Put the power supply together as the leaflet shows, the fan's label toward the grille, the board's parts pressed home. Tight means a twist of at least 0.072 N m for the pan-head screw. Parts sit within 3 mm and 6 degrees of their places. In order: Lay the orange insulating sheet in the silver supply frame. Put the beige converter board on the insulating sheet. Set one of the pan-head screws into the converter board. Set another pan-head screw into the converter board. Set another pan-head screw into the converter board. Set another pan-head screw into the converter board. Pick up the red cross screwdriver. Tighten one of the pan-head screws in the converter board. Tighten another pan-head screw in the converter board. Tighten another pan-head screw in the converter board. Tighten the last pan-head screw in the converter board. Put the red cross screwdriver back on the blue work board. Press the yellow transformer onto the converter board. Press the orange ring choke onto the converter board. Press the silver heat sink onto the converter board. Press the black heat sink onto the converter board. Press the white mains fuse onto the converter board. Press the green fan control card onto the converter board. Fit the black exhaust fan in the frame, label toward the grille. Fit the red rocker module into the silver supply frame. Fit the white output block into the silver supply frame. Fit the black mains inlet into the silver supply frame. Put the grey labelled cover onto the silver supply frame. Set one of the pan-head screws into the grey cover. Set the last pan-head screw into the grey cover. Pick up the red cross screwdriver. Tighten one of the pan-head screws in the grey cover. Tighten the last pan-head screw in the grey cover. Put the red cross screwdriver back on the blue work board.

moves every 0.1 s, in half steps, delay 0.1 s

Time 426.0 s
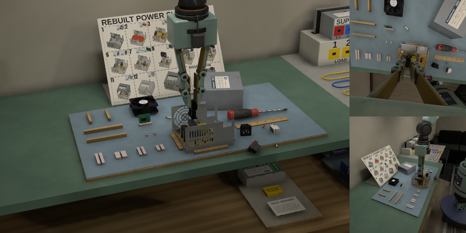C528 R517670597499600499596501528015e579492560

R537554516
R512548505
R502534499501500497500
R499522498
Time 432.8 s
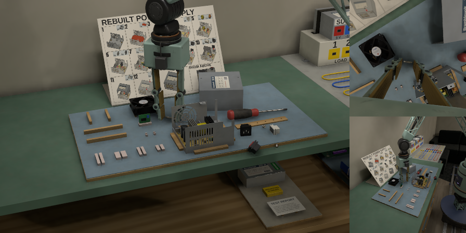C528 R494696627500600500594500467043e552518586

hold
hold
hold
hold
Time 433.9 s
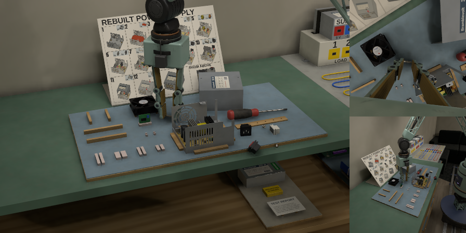C528 R494692627500600500595500468031e554515584

R513400467499484494500
R520398447497476490500
R530410423497470486500
R537430408496466484500
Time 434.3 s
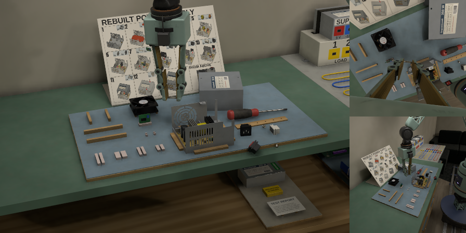C528 R499671616505600500599495484031e564503570

R543460393496462481500
R544490387496458481500
R542528391498458480500
R538556405499462482500
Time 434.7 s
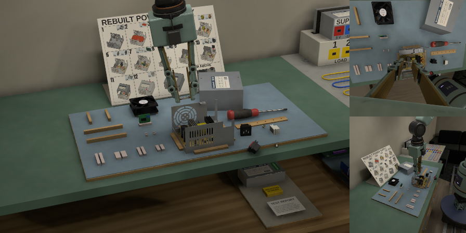C528 R508667593516599505598483514031e566497556

R529578430498474488500
R524578457496486493500
R517562481496494498500
R510542494
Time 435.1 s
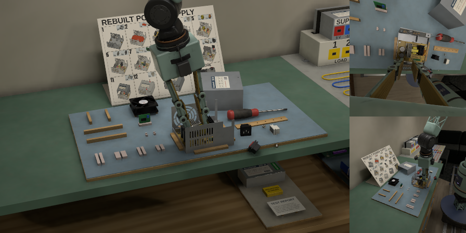C528 R514683583522597507593477527031e556502553

R507530501
R505526502
R505518502
R503512501
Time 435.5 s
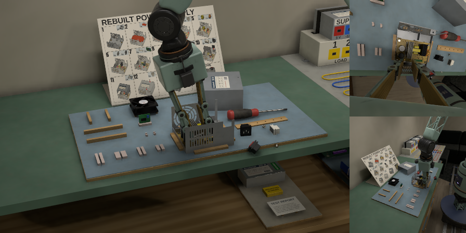C528 R515689583522597506594477527031e553505555

hold
hold
hold
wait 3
R501506502
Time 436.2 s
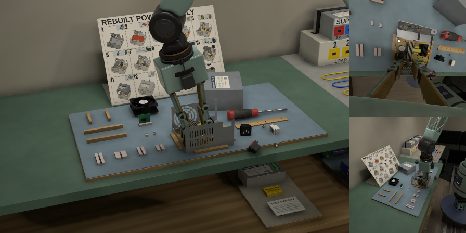C528 R515689583522597507594477527031e552505555

R501510502
R501510502
R500508500500500500510
R500504500500500500505
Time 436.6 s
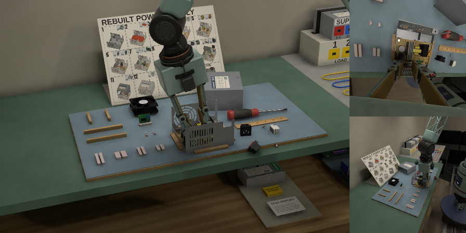C528 R515691583522597506593477527031e551506556

hold
hold
hold
hold
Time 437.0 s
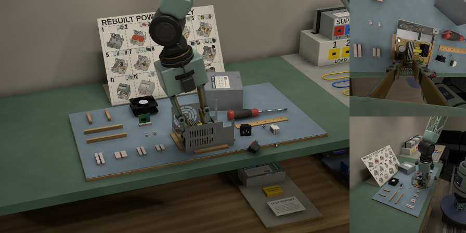C528 R515691583522597506593477527036e551506556

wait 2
R497496499
R497492499
R497486499
R497484499500500500464
R497490499
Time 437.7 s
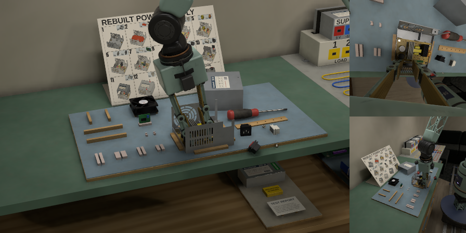C528 R515689583522597506594477527036e553505555

R500498500499500503500
R504504500495500512500
R510504501492500523500
R511504503492500530500
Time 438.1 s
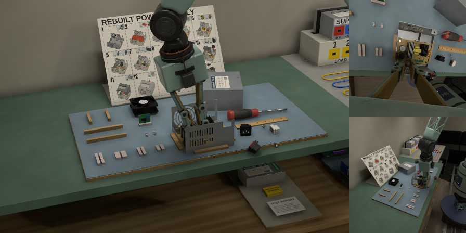C528 R515689583516599504595483528000e557502557

R508506502492500527500
R506510503495500516500
R501516502
R500514500
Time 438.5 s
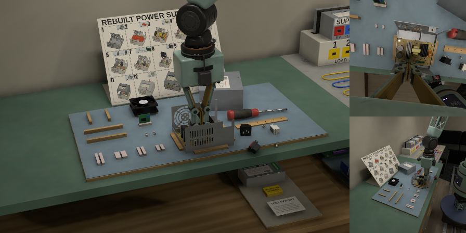C528 R517691583500600500596500528000e562500560

R498512501500500500500
R500510500
R500510500
hold
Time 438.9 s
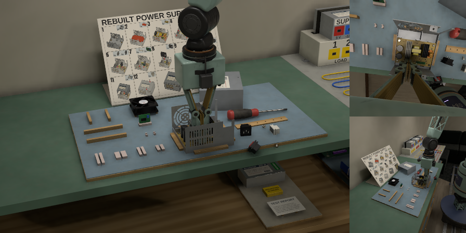C528 R517692583500600500596500528000e562501561

hold
R500508500
R500502500
R500494500
R500482500
R500470500
R498466501
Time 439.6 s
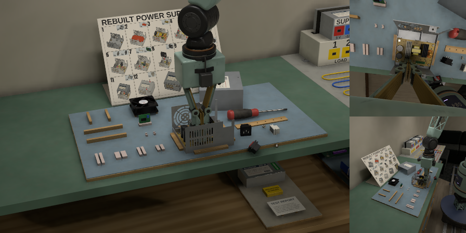C528 R517689583500600500596500528000e565499559

R499464503
R493458508
R480446525
R458440544500500500520
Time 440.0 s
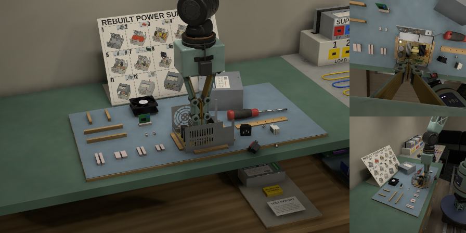C528 R516680585500600500596500528000e571495557

R436448562
R420466571502500499540
R412486575503500501540
R410496576504500502537
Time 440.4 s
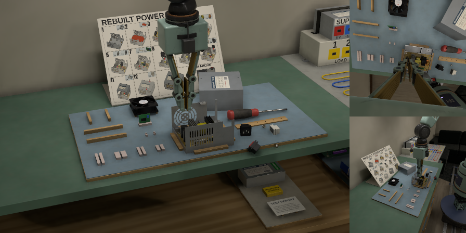C528 R501670598500600500596500528019e567498561

R411512578505500502500
R415528576
R425546566
R438560553505500504500
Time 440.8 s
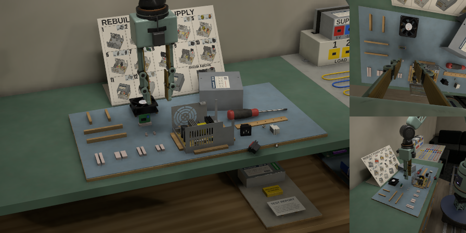C528 R482674614501600501596498528049e553510572

R460556532
R480540518
R494520506
hold
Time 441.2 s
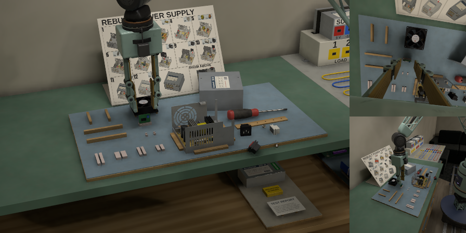C528 R475684621501600502596499529049e547516576

R500500500
hold
hold
hold
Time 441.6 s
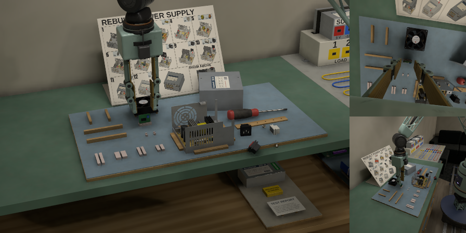C528 R475684621499600503596500528049e547516576

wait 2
R499502503496498500500
R498506504490498499500
R498524504
R500544500496500500500
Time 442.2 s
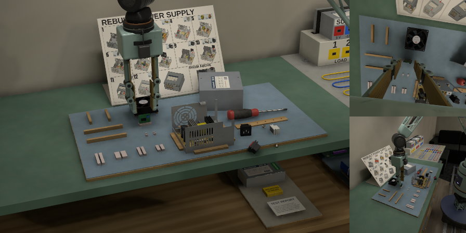C528 R474685621500600499596500529049e546518578

R500546500
R501532502
R502514499
R500504500
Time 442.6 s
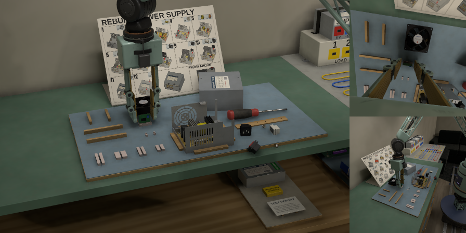C528 R474693621500600498596501529049e543522581

hold
R499500498500500500480
hold
R500500500
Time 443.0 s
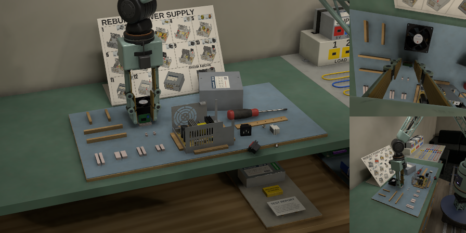C528 R474693621500600498596501529049e543522581

hold
hold
hold
hold
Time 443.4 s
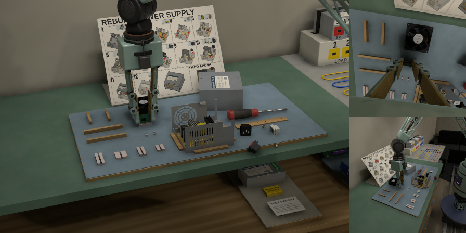C528 R474693621500600498596501529034e543522581

R500500500500500500493
hold
hold
R500500500500500500504
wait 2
R500496500
R500486500
R502466499
R505446497
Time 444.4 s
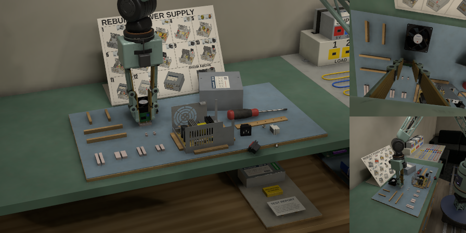C528 R475690621500600498596501529034e545520580

R523420487
R542406474
R566414458
R585442447501500497500
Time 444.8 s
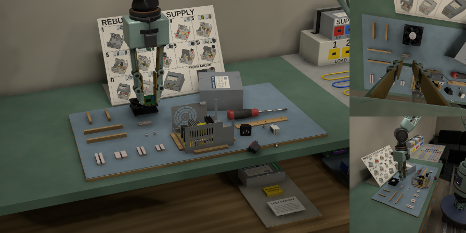C528 R483672616498600499596502529034e558506571

R599470439
R604492436
R605514438
R603528439499502494500
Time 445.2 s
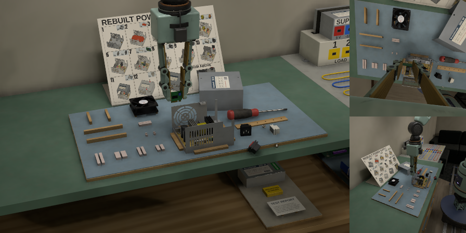C528 R505669602498600500596502529034e573495562

R597544440
R588556445
R567566460498500497500
R543566475
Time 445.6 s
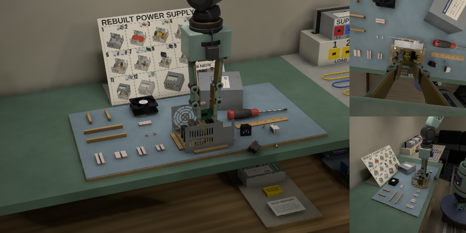C528 R524680591499600501596501529034e576493560

R523552487
R512532493
R507512496
hold
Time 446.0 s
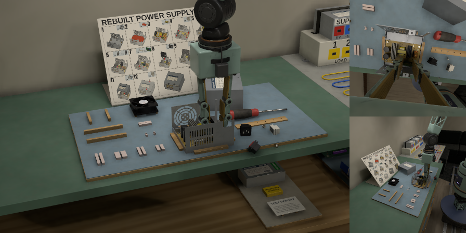C528 R528688589500600500596500528034e571497563

hold
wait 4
R500502500
R500506500500502500500
R500508500
